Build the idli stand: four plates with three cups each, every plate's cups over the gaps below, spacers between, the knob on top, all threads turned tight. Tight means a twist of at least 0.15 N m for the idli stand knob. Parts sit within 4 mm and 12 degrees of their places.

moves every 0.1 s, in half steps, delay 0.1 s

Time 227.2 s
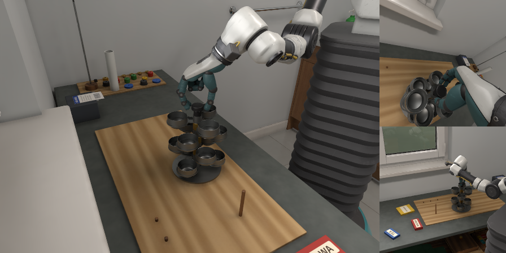C532 R504580402500600500403500524035t515522624i524571625m506572625r490540565l479539559e583551452

R503496500500512500500t500505500i500496500m500495500
R503496500500522500500t500499500i500496500m500495500
R503496500500530500500t500502500i500499500m500499500
R503496500500536500500t502517496i499494499m500494498r500500498l501500498
R503496500500538500500t504530490i498489496m499489495r500500497l501500497
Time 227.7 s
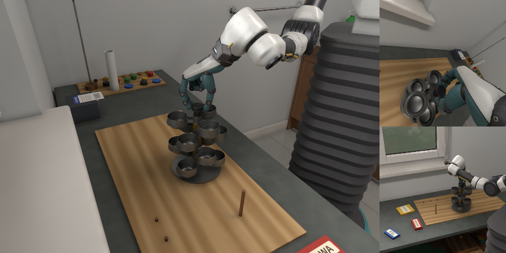C532 R504580402500600500409500541028t514523625i524567625m506567625r490540566l478539560e582548449

R504496501499540502500t505535486i498485495m499485493r500500497
R503498502500540503500t505533487r500500497l501500497
R502498501500540500500t505533487i498484495m500483493r500500497
R502498501500534500500t505532488m500484494r500500497l501500498
R502498501500522500500t504529489i498485496m500485494r500500497l500500498
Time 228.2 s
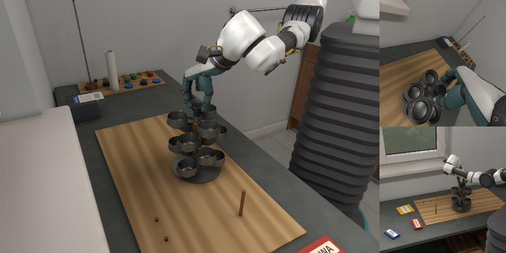C532 R504581402500600500430500571024t514527624i524566625m506566625r490540561l479539555e579537443

R502500501500512500500t504527491i498487497m500487495l500500498
Rt504524492i498489497m500488496r500501497l500500498
Rt504521493i498490497m500490496l500501498
Rt504519495i499492498m500491497
Rt504516496i499493498m500492497
R503498502500496500500t502508499i500497499m500496499
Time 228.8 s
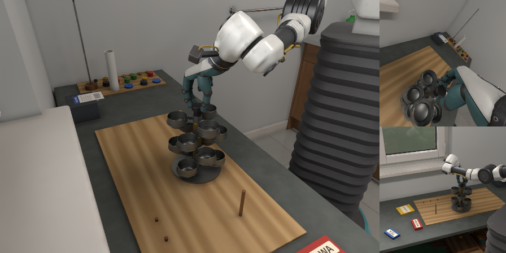C532 R504581402500600500436500577025t514526624i524566625m506566625r490541557l479540552e577530440

R503498502500494500500t500501500i500501500m500501500l500499501
R503498500500490500500t500498500i500503500m500503500
R503496500500484500500t500497499i500505500m500505500
R504496501500478500500t500495499i500507500m500507500r500500502l500500502
R503494502500472500500t501496500i500504500m500504500r500499506l501500503
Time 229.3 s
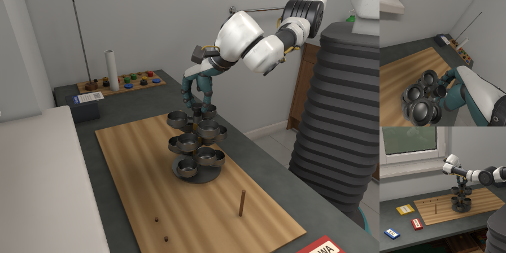C532 R504581402500600500430500572031t514523624i524569625m507569625r490541557l478539553e578534442

R504494501500456500500t501498500l501499503
R504496501500434500500r500500503l501499503
R504498501500418500500t500501500r500500502l500500502
R502496501500406500500r500500502l500500502
R502496501499400502500r500500502
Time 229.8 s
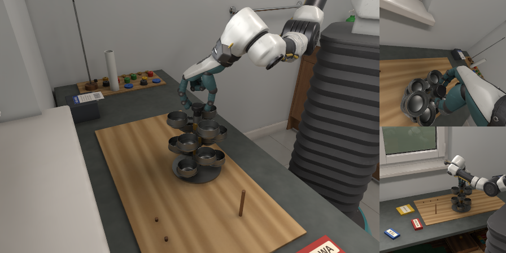C532 R504581402501600500405500531039t515520624i524573625m507573625r490540563l479538557e583550451

R502496501499396502500r500500502l500500502
R502496501500396500500
R502496501500396500500l500501501
R503496500500394500500
R503496500500394500500
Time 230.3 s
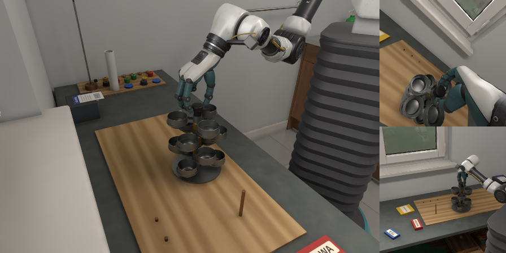C532 R504581402500600501419500442038t515520624i524573625m507573625r490540566l479539559e578559467

R503496500498396499500
R502496501498394499500
R503494502498402499500
R504494501498428499500
R504494501498454499500
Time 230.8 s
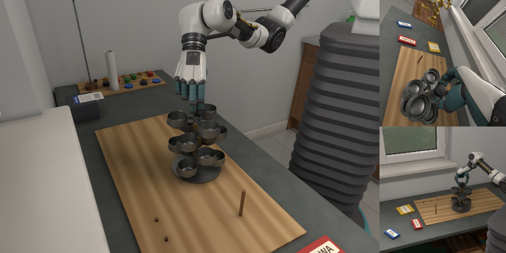C532 R504581402499600500499500400038t515520624i524573625m507573625r490540566l479539559e564550473

R504494501500478500500
hold
hold
hold
R502498501501504498500t500507500i500495500m500495500
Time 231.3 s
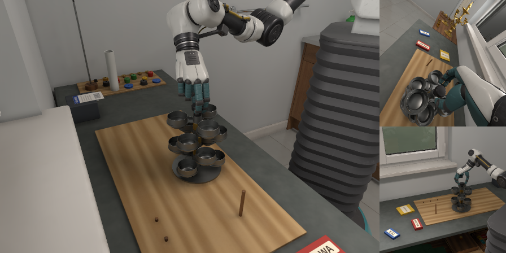C532 R504580402499600500521500402038t515520624i524573625m507573625r490540566l479539559e560545470

R502498501501508498500t500509500
R503496500500514500500t500504500i500495500m500495500
R504496501500524500500t500498500i499500500m500495500
R504496501500536500500t501505499i499497499m500498499
R503496500500546500500t502519495i499491498m499492497r500501498l500500498
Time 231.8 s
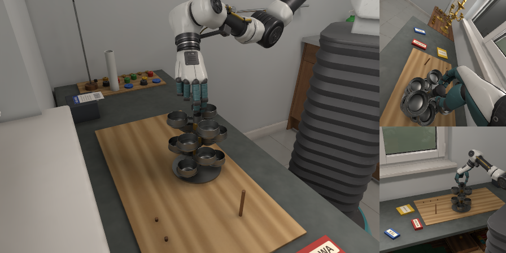C532 R504581402500600500510500400029t514524624i524569626m507568625r490540566l479539559e562547472

R504498501500550500500t504531490i498485496m499487494r500500497l501500497
R504498501499552502500t503524493i499489497m499490496
R503498500499552502500t504526491i498487496m500488495r500500497l501501497
R503498500500552500500t505529489i498485496m500487495r500500497
R503500500502552501500t506532487i498484495m500485494l500500498
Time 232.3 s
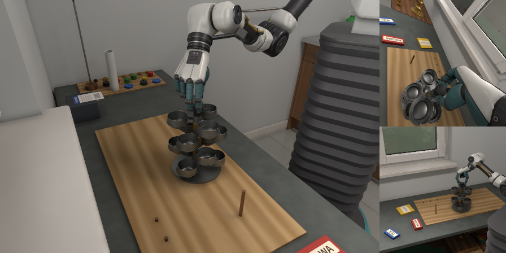C532 R504581402500600500466500406025t513527624i524567625m506567625r491540563l479539556e569555474

R501500498502552501500r500500497l500500498
R501500498500552500500t506530488i497485495m499486494l500500498
R501500498500552500500t506528490i497486496m499487495r499501497l500501498
R501500498502550501500t506526491i497488496m499489496l500501498
R501500498502552501500t506524492
